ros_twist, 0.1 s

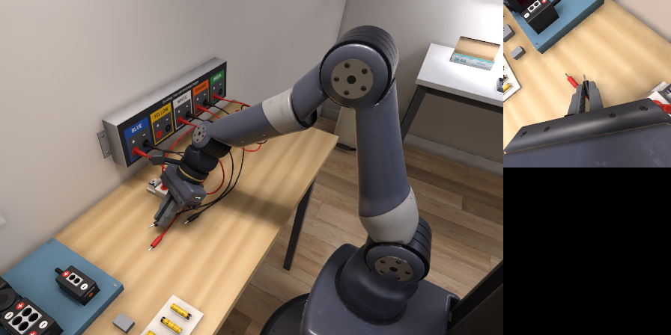R 536 160 37, 25 56 -79, 92 -39 1, 10. Base. Camera 146 486 625, 35 -67 -66, -86 -51 7

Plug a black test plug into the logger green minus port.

twist: {linear: {x: -0.178, y: -0.097, z: 0.050}, angular: {x: 0.01, y: 0.01, z: -0.38}}
gripper: {position: 0.000}
cmd_vel: {linear: {x: 0.000, y: 0.000}, angular: {z: 0.00}}
